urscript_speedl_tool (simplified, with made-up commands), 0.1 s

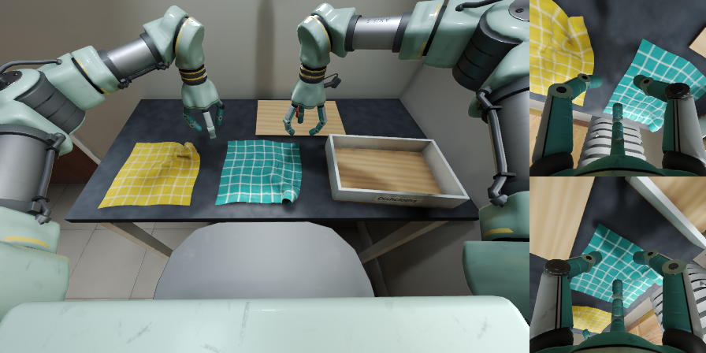R 113 385 460, 0 100 0, -1 0 -100, 52, tips 0 -34 147, 29 17 147, -29 17 147. L -168 388 458, 0 100 -1, 60 1 80, 52, tips 0 34 147, 29 -17 146, -29 -17 146. Base. Camera 1279, 0 81 58, 100 0 0

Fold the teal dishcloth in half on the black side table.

right: speedl(in_tool([0.032, -0.043, 0.028, 0.00, 0.00, -0.67]), a=5)
right: rq_move(161)
right: set_thumb([0.000, 0.000, 0.000])
right: set_index([0.000, 0.000, 0.000])
right: set_middle([0.000, 0.000, 0.000])
left: speedl(in_tool([0.012, 0.078, 0.026, 0.02, 0.04, -0.42]), a=5)
left: rq_move(162)
left: set_thumb([0.000, 0.000, 0.000])
left: set_index([0.000, 0.000, 0.000])
left: set_middle([0.000, 0.000, 0.000])
set_base([0.000, 0.000, 0.00])
